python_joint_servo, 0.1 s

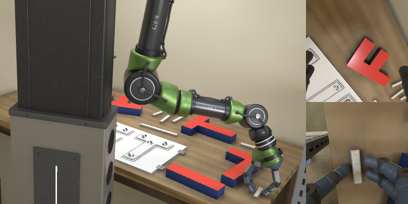R joints 76 -16 97 -25 -52 -136, 127 -537 22, 2 5 -100, 33 94 6, 23, tips 0 -20 146, 12 19 147, -12 20 146. L joints -1 19 86 37 -76 118, 650 142 207, 16 -4 -99, 48 -87 12, 126, tips 0 75 145, 12 -74 147, -12 -74 147. Torso joints 816. Base. Camera -1185 -381 796, 92 14 -38, 18 -98 7
right.servo_j([1.328, -0.271, 1.695, -0.429, -0.913, -2.381])
right.gripper.move(0.023)
right.move_thumb(0.000, -0.020, 0.146)
right.move_index(0.012, 0.019, 0.147)
right.move_middle(-0.012, 0.020, 0.146)
left.servo_j([-0.014, 0.329, 1.508, 0.652, -1.321, 2.054])
left.gripper.move(0.126)
left.move_thumb(0.000, 0.075, 0.145)
left.move_index(0.012, -0.074, 0.147)
left.move_middle(-0.012, -0.074, 0.147)
torso.move(0.816)
base.move(0.000, 0.000, 0.000)

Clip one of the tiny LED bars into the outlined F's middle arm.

right.servo_j([1.330, -0.269, 1.679, -0.432, -0.897, -2.375])
right.gripper.move(0.015)
right.move_thumb(0.000, -0.015, 0.146)
right.move_index(0.012, 0.014, 0.147)
right.move_middle(-0.012, 0.017, 0.146)
